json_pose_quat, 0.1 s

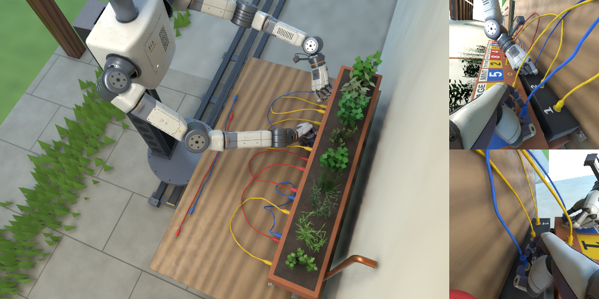R 744 -19 29, 68 -3 -73, 4 100 0, 12, tips 20 28 108, 18 64 108, 7 44 64, -10 42 57, -22 41 52. L 762 155 128, 68 -6 -73, 9 100 0, 10, tips 22 -30 107, 18 -64 108, 6 -44 64, -10 -43 57, -22 -41 51. Base. Camera 746 -736 1422, -23 37 -90, 94 32 -10
{"right": {"position": [0.744, -0.019, 0.029], "rotation": [0.367, 0.017, 0.930, -0.007], "gripper": 0.012, "thumb": [0.020, 0.028, 0.108], "index": [0.018, 0.064, 0.108], "middle": [0.007, 0.044, 0.064], "ring": [-0.010, 0.042, 0.057], "little": [-0.022, 0.041, 0.052]}, "left": {"position": [0.762, 0.155, 0.128], "rotation": [0.365, 0.044, 0.930, -0.017], "gripper": 0.010, "thumb": [0.022, -0.030, 0.107], "index": [0.018, -0.064, 0.108], "middle": [0.006, -0.044, 0.064], "ring": [-0.010, -0.043, 0.057], "little": [-0.022, -0.041, 0.051]}, "base": [0.000, 0.000, 0.000]}

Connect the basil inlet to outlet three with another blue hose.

{"right": {"position": [0.734, -0.019, 0.038], "gripper": 0.017, "thumb": [0.018, 0.025, 0.106], "index": [0.017, 0.069, 0.107], "middle": [0.007, 0.044, 0.071], "ring": [-0.010, 0.040, 0.064], "little": [-0.021, 0.039, 0.058]}, "left": {"position": [0.752, 0.156, 0.137], "gripper": 0.017, "thumb": [0.017, -0.025, 0.106], "index": [0.017, -0.070, 0.107], "middle": [0.006, -0.042, 0.071], "ring": [-0.010, -0.041, 0.064], "little": [-0.022, -0.040, 0.055]}}
